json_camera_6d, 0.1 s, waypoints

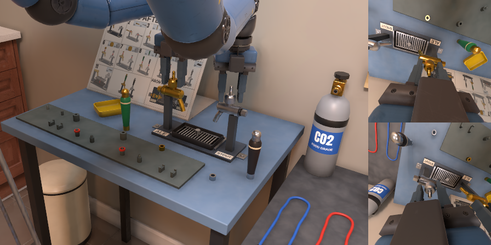R 115 -66 922, -5 89 46, -100 -4 -2, 36. L -29 -113 999, -4 89 46, -90 -24 38, 36. Base. Camera 1360, 4 -89 -46
{"right": {"position": [0.115, -0.066, 0.922], "rotation": [0.000, 0.461, -0.887, -0.999, -0.040, -0.021], "gripper": 0.036}, "left": {"position": [-0.029, -0.113, 0.999], "rotation": [-0.443, 0.395, -0.805, -0.895, -0.237, 0.377], "gripper": 0.036}, "base": [0.000, 0.000, 0.000]}

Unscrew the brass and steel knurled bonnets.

{"right": {"position": [0.114, -0.066, 0.921], "rotation": [-0.091, 0.455, -0.886, -0.995, -0.082, 0.060], "gripper": 0.000}, "left": {"position": [-0.028, -0.114, 1.000], "rotation": [-0.523, 0.372, -0.767, -0.851, -0.273, 0.448], "gripper": 0.000}, "base": [0.000, 0.000, 0.000]}
